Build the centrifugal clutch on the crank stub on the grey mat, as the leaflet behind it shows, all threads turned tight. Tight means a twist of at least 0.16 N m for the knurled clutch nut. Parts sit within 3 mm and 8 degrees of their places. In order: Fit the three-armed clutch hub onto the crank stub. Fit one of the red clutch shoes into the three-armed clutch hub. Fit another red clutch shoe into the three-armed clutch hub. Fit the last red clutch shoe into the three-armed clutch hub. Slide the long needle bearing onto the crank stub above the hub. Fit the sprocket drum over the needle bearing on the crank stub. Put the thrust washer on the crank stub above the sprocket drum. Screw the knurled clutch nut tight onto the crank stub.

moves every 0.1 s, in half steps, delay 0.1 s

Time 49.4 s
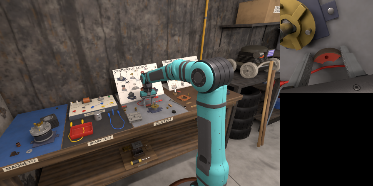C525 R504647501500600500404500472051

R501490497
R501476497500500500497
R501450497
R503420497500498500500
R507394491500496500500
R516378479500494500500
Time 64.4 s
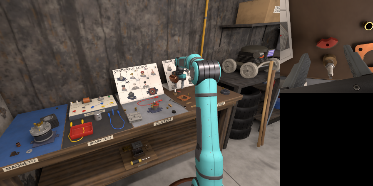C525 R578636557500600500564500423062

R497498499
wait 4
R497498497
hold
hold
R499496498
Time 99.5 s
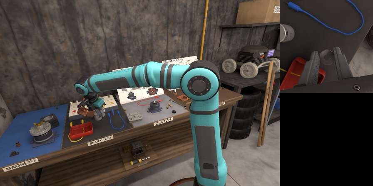C525 R435623445513596525588500452027

R633486579
R635486579
R636488576
R638488575
R639488573
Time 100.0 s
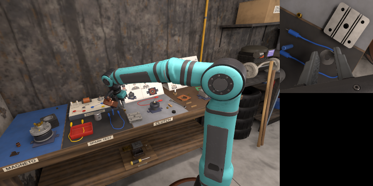C525 R466621463513596525588501452027

R637490573
R639492571
R639494571
R639498566
R633506562
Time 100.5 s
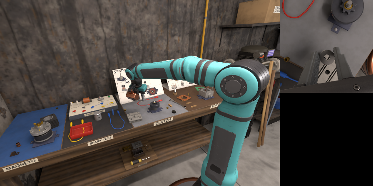C525 R498620480513596525588501452027

R605518549
R572526533
R537524519
R513512508
R503504501
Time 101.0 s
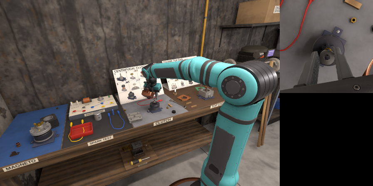C525 R517625489514596526588500452027

hold
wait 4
R499498498
hold
R499498498
hold
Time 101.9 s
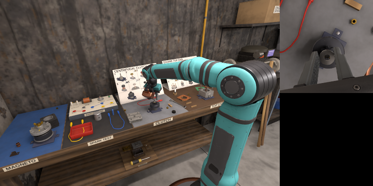C525 R517626489514596526588500452027

hold
R501504497
R502510499
R502514499
R502514499
R501516497
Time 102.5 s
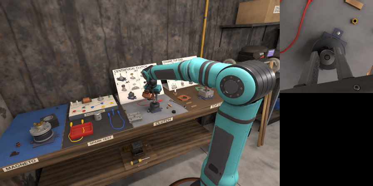C525 R517628490514596526588500452027

R501518497
R499514498
hold
R501500497
hold
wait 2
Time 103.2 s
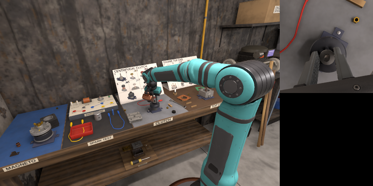C525 R517631489514596526588500452027

R501498497500500500512
hold
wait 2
R500496500
R502484499498500501500
R503468497
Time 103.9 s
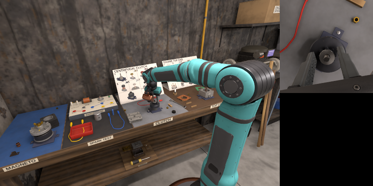C525 R517631489514596526588500452039

R512452493494500502500
R525444487493500505500
R553454476488500507500
R581470466484500508500
R600494459481500511500
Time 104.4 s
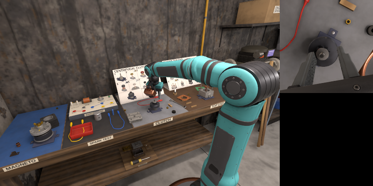C525 R523621487511597520588500452039

R607516455481500511500
R605544455478500510500
R592564460480500509500
R566574472484500508500
R540570481489500504500
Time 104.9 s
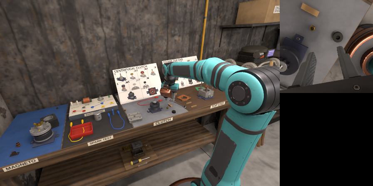C525 R546629478501600504588501452039

R517548489
R505524496
R499504498500500500500
R499498498
hold
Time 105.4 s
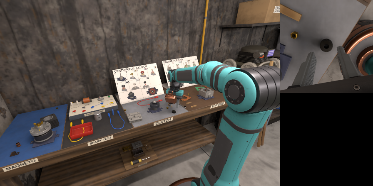C525 R549637476500600500588500452039

hold
R501514497
R501528497
R501542497
R501544497
R501538497
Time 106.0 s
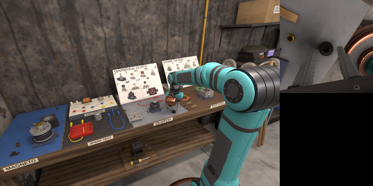C525 R549644476500600500588500452039

R499528498
R499516498
R499508498
hold
hold
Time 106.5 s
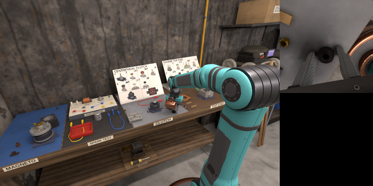C525 R549649476500600500588500452039

R502498499500500500484
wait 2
R499498498
R499496498
R499484498500500500495
R497466499500498500500
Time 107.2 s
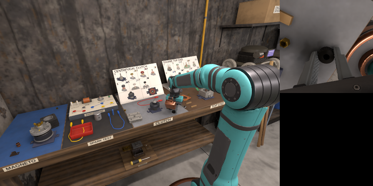C525 R549649476500600500588500452028

R488436502500490500500
R473412508500478500500
R451398518500466500500
R432398525500460500500
R412416532500458500500
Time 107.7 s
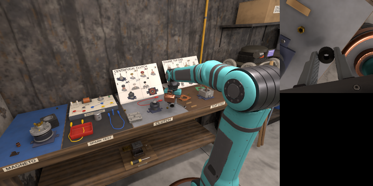C525 R543632478500600500594500467027

R398436535499458503500
R390462538499458503500
R396482536501464502500
R422510526500474500500
R452528515501484502500
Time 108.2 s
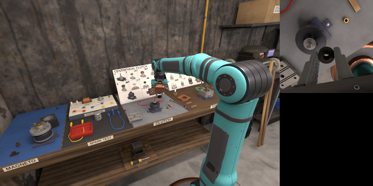C525 R520621486500600500600500498027

R481528505
R494516500
hold
R502500499
hold
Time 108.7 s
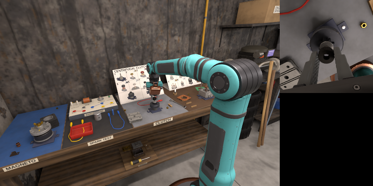C525 R516626488500600500600500503027

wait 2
R502504499
R502510499
R502514499
R501514497
R501510497
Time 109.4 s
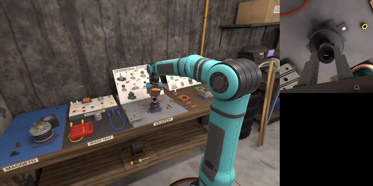C525 R516628488500600500600500503027

hold
R501500497
hold
hold
R501500497499546498500
R501500497499592498500
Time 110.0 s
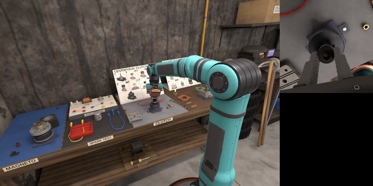C525 R516629488500600500600500496027

R501500497500624500500
R501500497500628500500
R501500497500630500500
R501500497500630500500
R501500497500630500500
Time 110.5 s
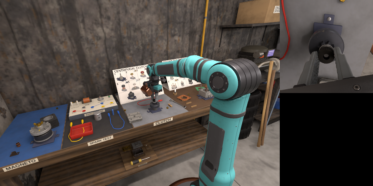C525 R516629488500600500549500413027

R501500497500630500500
R501500497500630500500
R501500497500630500500
R501500497500630500500
R501500497500630500500
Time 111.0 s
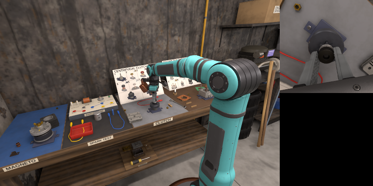C525 R516629488500600500450500414027

R501500497500630500500
R501500497500630500500
R501500497500630500500
R501500497500630500500
R501500497500628500500
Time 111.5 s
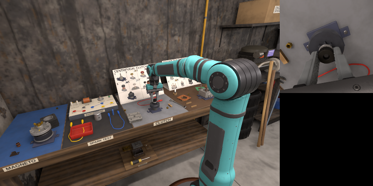C525 R516629488500600500400500500027

R501500497500628500500
R501500497500630500500
R501500497500630500500
R501500497500630500500
R501500497500630500500
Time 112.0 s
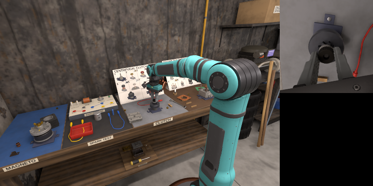C525 R516629488500600500449500586027

R501500497500630500500
R501500497500630500500
R501500497500630500500
R501500497500630500500
R501500497500628500500
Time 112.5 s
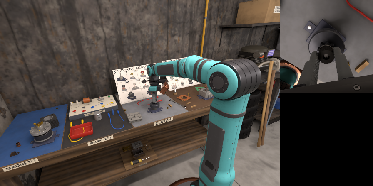C525 R516629488500600500548500588027

R501500497500596500500
R501500497500552500500
hold
hold
hold
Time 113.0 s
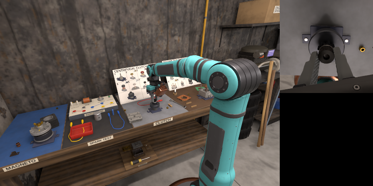C525 R516629488500600500581500559027

R501500497500490500510
R501500497500472500508
R500498500500434500500
R500496500500400500500
R501498497500378500500
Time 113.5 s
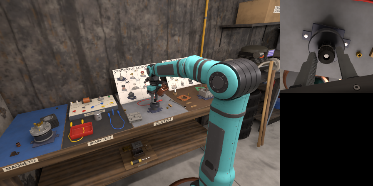C525 R516629488500600500554500584035

R501498497500372500500
R501498497500372500500
R500496500500372500500
R501496497500370500500
R501496497501370502500
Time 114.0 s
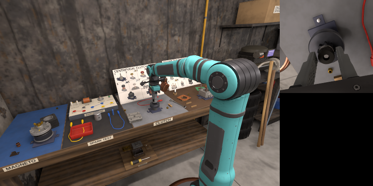C525 R516629488500600499455501589035

R501498497501370502500
R501498497501372502500
R501498497500372500500
R501496497500372500500
R502496499500370500500
